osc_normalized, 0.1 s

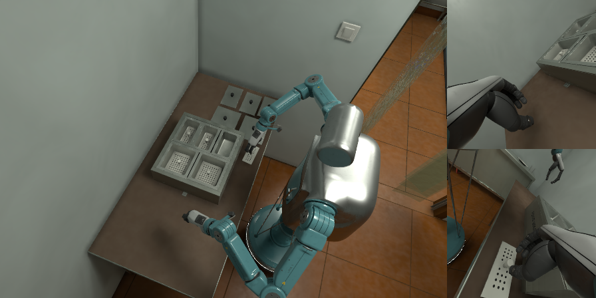R 375 -204 71, 0 0 -100, 35 94 0, 30, tips 15 24 125, 22 69 126, 4 69 126. L 491 333 208, 20 -3 -98, -97 14 -21, 28, tips 15 -25 125, 22 -69 125, 4 -69 126. Base. Camera 327 658 1426, 12 -50 -86, -93 -35 7

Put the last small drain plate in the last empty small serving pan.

[0.000, 0.000, -0.031, 0.000, 0.000, 0.000, 0.37, 0.000, 0.000, 0.000, 0.000, 0.000, 0.000, 0.000, 0.000, 0.000, 0.000, 0.000, 0.000, 0.000, 0.000, 0.000, 0.40, 0.000, 0.000, 0.000, 0.000, 0.000, 0.000, 0.000, 0.000, 0.000, 0.000, 0.000, 0.000]
